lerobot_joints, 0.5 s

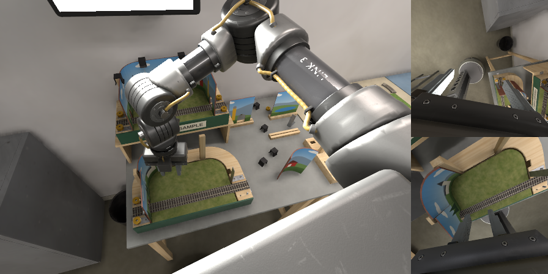R joints 97 5 -112 110 -67 0 35, 429 -46 225, 0 0 -100, -37 -93 0, 38. L joints 164 59 -134 135 -84 39 -150, 331 401 497, 0 -1 -100, 82 -57 0, 110. Torso joints 928. Base. Head -23 52. Camera 120 -29 767, 57 -24 -79, -39 -92 0
{"right_j1.pos": 97.3, "right_j2.pos": 4.8, "right_j3.pos": -112.0, "right_j4.pos": 109.7, "right_j5.pos": -67.2, "right_j6.pos": -0.2, "right_j7.pos": 35.2, "right_grip.pos": 35, "left_j1.pos": 163.9, "left_j2.pos": 58.6, "left_j3.pos": -134.3, "left_j4.pos": 135.2, "left_j5.pos": -83.8, "left_j6.pos": 39.3, "left_j7.pos": -150.5, "left_grip.pos": 100, "t1.pos": 928.0, "forward.pos": 0.0, "left.pos": 0.0, "turn_left.pos": 0.0, "pan.pos": -23.1, "tilt.pos": 52.0}

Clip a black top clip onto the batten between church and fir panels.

{"right_j1.pos": 94.9, "right_j2.pos": 26.1, "right_j3.pos": -118.1, "right_j4.pos": 116.7, "right_j5.pos": -64.6, "right_j6.pos": -7.3, "right_j7.pos": 37.7, "right_grip.pos": 35, "left_j1.pos": 164.1, "left_j2.pos": 58.5, "left_j3.pos": -134.3, "left_j4.pos": 135.0, "left_j5.pos": -83.9, "left_j6.pos": 39.6, "left_j7.pos": -150.6, "left_grip.pos": 100, "t1.pos": 925.9, "forward.pos": 0.0, "left.pos": 0.0, "turn_left.pos": 0.0, "pan.pos": -23.0, "tilt.pos": 52.0}
